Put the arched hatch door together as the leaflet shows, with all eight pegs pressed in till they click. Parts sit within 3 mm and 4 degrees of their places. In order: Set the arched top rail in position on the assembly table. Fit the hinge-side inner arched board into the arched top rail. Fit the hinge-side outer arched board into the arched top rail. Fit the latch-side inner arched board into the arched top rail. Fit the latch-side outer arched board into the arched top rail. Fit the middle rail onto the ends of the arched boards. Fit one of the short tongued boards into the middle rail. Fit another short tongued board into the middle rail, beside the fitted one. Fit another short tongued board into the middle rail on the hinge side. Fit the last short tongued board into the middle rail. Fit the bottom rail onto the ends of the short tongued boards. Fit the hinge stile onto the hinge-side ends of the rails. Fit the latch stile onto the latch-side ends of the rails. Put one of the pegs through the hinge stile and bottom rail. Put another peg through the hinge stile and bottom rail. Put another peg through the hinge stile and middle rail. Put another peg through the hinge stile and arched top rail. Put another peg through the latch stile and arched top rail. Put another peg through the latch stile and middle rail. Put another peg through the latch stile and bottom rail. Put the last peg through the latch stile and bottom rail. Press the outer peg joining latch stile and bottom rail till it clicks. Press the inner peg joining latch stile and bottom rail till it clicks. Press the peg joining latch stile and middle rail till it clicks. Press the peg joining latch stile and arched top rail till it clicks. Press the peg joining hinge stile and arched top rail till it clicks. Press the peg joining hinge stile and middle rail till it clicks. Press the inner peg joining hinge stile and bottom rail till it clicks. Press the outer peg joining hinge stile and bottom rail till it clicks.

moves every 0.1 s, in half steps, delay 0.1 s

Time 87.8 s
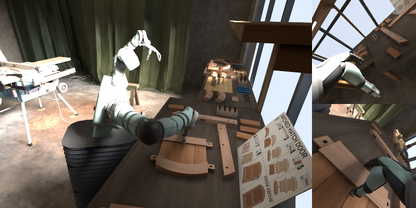C526 R543654454497599487520513597069t512499605i517580605m504580605e496593381 L497576612500600500401500510081t513510603i518411604m503410605e423581630

R499496502i500497500m500497500
R499488506503500499500t500496500i500501500m500501500
R499466506508500497500i500502500m500503500
R499450502512500498500i500504500m500504500
R498460499509500500500
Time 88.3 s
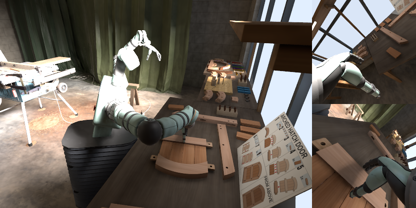C526 R543650455498599490520510597072t512496605i517581606m504581606e495592381 L498576612500600500401500510081t513510603i518411604m503410605e423581630

R498482499
R498494499m500501500
hold
hold
